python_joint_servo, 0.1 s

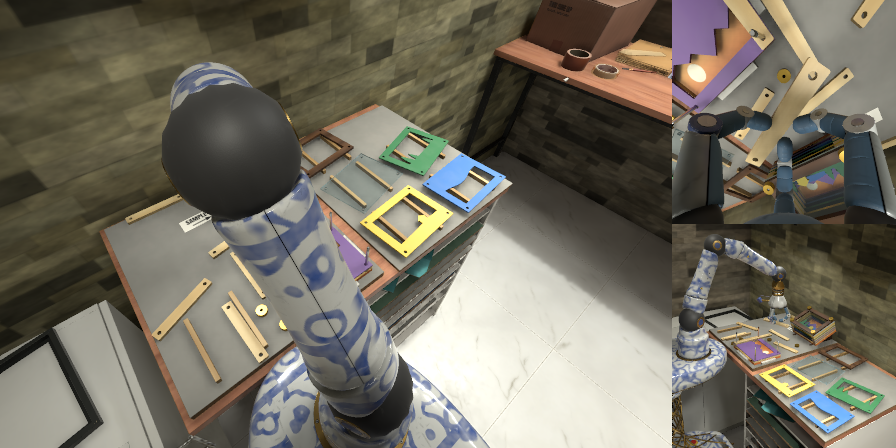R joints -25 20 -39 105 14 58 -42, 484 -58 127, 2 -2 -100, 93 37 1, 24, tips 0 -23 133, 16 10 131, -15 10 131. Torso joints 544. Base. Camera 0 103 664, 50 -40 -77, -63 -78 0
arm.servo_j([-0.435, 0.347, -0.685, 1.841, 0.242, 1.020, -0.725])
arm.gripper.move(0.024)
arm.move_thumb(0.000, -0.023, 0.133)
arm.move_index(0.016, 0.010, 0.131)
arm.move_middle(-0.015, 0.010, 0.131)
torso.move(0.544)
base.move(0.000, 0.000, 0.000)

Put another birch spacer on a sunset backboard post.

arm.servo_j([-0.350, 0.242, -0.661, 1.951, 0.154, 0.985, -1.074])
arm.gripper.move(0.020)
arm.move_thumb(0.000, -0.021, 0.131)
arm.move_index(0.016, 0.009, 0.130)
arm.move_middle(-0.015, 0.008, 0.131)
